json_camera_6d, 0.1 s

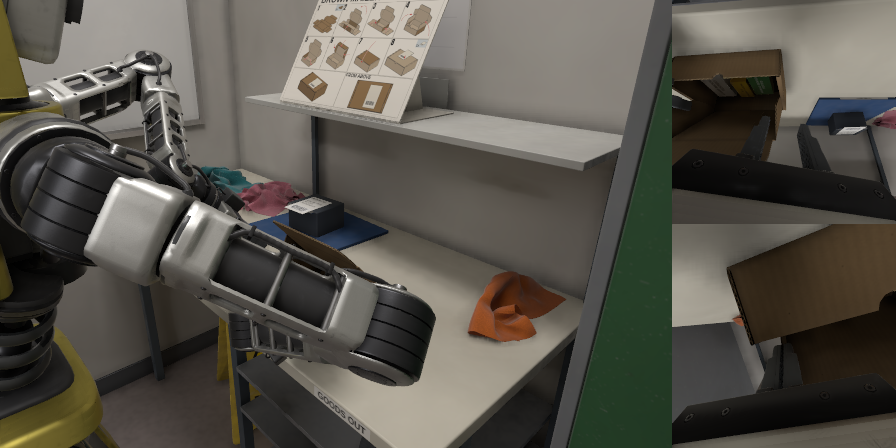R 30 142 837, 74 -4 67, -63 -35 69, 2. L -158 28 925, 55 49 67, -48 -47 74, 40. Base. Camera 550, 0 -92 -39
{"right": {"position": [0.030, 0.142, 0.837], "rotation": [-0.208, 0.935, 0.287, -0.634, -0.352, 0.688], "gripper": 0.002}, "left": {"position": [-0.158, 0.028, 0.925], "rotation": [-0.683, 0.730, 0.024, -0.478, -0.472, 0.741], "gripper": 0.040}, "base": [0.000, 0.000, 0.000]}

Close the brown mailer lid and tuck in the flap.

{"right": {"position": [0.030, 0.143, 0.838], "rotation": [-0.212, 0.936, 0.281, -0.633, -0.350, 0.691], "gripper": 0.000}, "left": {"position": [-0.162, 0.006, 0.926], "rotation": [-0.840, 0.531, 0.110, -0.259, -0.570, 0.780], "gripper": 0.050}, "base": [0.000, 0.000, 0.000]}
